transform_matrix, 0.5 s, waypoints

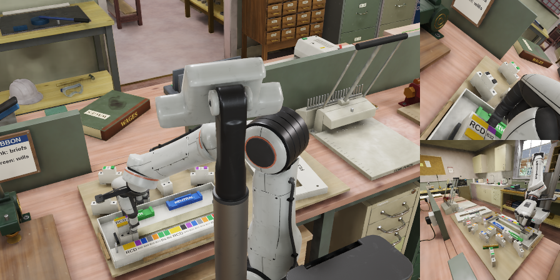R 508 183 97, 1 0 -100, 100 0 1, 22, tips 20 36 176, 21 96 178, 9 64 89, -14 61 79, -31 59 72. Base. Camera -516 406 1009, 76 -37 -53, -45 -89 -3
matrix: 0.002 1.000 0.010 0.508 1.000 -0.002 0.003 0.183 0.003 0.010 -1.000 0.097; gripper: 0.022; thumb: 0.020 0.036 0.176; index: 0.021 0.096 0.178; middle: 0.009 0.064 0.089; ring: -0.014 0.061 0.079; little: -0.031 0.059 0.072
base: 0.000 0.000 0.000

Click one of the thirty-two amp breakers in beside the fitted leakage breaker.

matrix: 0.002 1.000 0.004 0.507 1.000 -0.002 0.000 0.182 0.000 0.004 -1.000 0.096; gripper: 0.008; thumb: 0.021 0.051 0.173; index: 0.024 0.082 0.175; ring: -0.015 0.060 0.079
